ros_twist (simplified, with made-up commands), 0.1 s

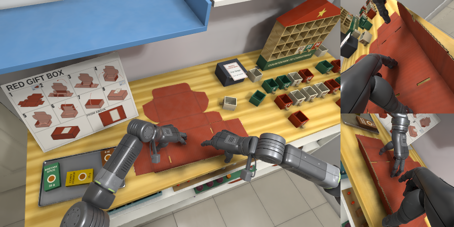R 445 -126 92, 11 8 -99, 73 67 14, 62, tips 16 -5 124, 15 100 125, 6 44 75, -10 41 66, -21 39 60. L 542 19 15, 7 -2 -100, -12 99 -3, 96, tips 15 13 122, 23 -106 124, 6 -106 125, -10 -40 66, -22 -39 60. Base. Camera 188 117 795, 55 -14 -83, -22 -97 2

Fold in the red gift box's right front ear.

right_twist: {linear: {x: -0.017, y: -0.045, z: 0.002}, angular: {x: -0.08, y: 0.03, z: 0.69}}
right_gripper: {position: 0.062}
right_thumb: {thumb_x: 0.000, thumb_y: 0.000, thumb_z: 0.000}
right_index: {index_x: 0.000, index_y: 0.000, index_z: 0.000}
right_middle: {middle_x: 0.000, middle_y: 0.000, middle_z: 0.000}
right_ring: {ring_x: 0.000, ring_y: 0.000, ring_z: 0.000}
right_little: {little_x: 0.000, little_y: 0.000, little_z: 0.000}
left_twist: {linear: {x: 0.000, y: 0.000, z: 0.000}, angular: {x: 0.00, y: 0.00, z: 0.00}}
left_gripper: {position: 0.089}
left_thumb: {thumb_x: 0.000, thumb_y: 0.000, thumb_z: 0.000}
left_index: {index_x: 0.000, index_y: 0.000, index_z: 0.000}
left_middle: {middle_x: 0.000, middle_y: 0.000, middle_z: 0.000}
left_ring: {ring_x: 0.000, ring_y: 0.000, ring_z: 0.000}
left_little: {little_x: 0.000, little_y: 0.000, little_z: 0.000}
cmd_vel: {linear: {x: 0.000, y: 0.000}, angular: {z: 0.00}}
